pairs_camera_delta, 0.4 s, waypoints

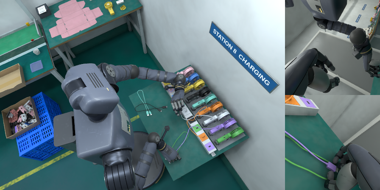R 196 384 1162, 23 51 83, 74 46 -48, 12, tips 18 28 106, 17 66 108, 7 44 74, -10 41 66, -21 40 59. L 217 108 1076, 27 96 -3, 60 -14 79, 8, tips 15 -31 124, 15 -64 125, 7 -44 74, -10 -40 66, -21 -39 60. Base. Camera 1224, -14 -45 -88

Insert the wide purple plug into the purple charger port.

R: position x=+0 y=+2 z=+1 rotation rx=-0.1 ry=+0.0 rz=+0.0 grip=-9 thumb thumb_x=-1 thumb_y=+5 thumb_z=+0 index index_x=+1 index_y=-9 index_z=+0 middle middle_x=+0 middle_y=+0 middle_z=+0 ring ring_x=+0 ring_y=+0 ring_z=+0 little little_x=+0 little_y=+0 little_z=-1 | L: position x=+0 y=+0 z=+0 grip=+1 thumb thumb_x=+0 thumb_y=+0 thumb_z=+0 index index_x=+0 index_y=+0 index_z=+0 middle middle_x=+0 middle_y=+0 middle_z=+0 ring ring_x=+0 ring_y=+0 ring_z=-1 little little_x=+0 little_y=+0 little_z=-1 | base forward=+0 left=+0 turn_left=+0.0
